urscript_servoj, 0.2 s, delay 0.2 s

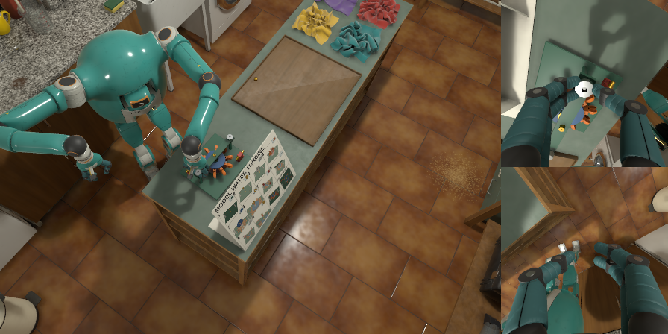R joints 119 98 -86 123 -69 89 -30, 387 -312 175, 1 0 -100, -18 -98 0, 28, tips 0 -23 145, 12 22 147, -12 22 147. L joints 113 29 -76 57 -83 94 -88, 589 17 125, 0 0 -100, -77 -63 0, 16, tips 0 19 145, 12 -14 146, -12 -15 146. Torso joints 441. Base. Camera 1199 -202 1520, -33 27 -91, 59 80 2
servoj([2.0765, 1.7075, -1.4955, 2.1390, -1.2092, 1.5591, -0.5233]) # right
rq_move(198) # right
set_thumb([0.000, -0.023, 0.145]) # right
set_index([0.012, 0.022, 0.147]) # right
set_middle([-0.012, 0.022, 0.147]) # right
servoj([1.9795, 0.5144, -1.3183, 0.9994, -1.4564, 1.6339, -1.5422]) # left
rq_move(222) # left
set_thumb([0.000, 0.019, 0.145]) # left
set_index([0.012, -0.014, 0.146]) # left
set_middle([-0.012, -0.015, 0.146]) # left
set_torso([0.441])
set_base([0.000, 0.000, 0.0000])

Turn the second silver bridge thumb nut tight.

rq_move(197) # right
set_index([0.012, 0.023, 0.147]) # right
servoj([1.9779, 0.5139, -1.3125, 0.9986, -1.4604, 1.6374, -1.7053]) # left
rq_move(252) # left
set_thumb([0.000, -0.009, 0.131]) # left
set_index([0.012, 0.007, 0.136]) # left
set_middle([-0.012, 0.008, 0.136]) # left
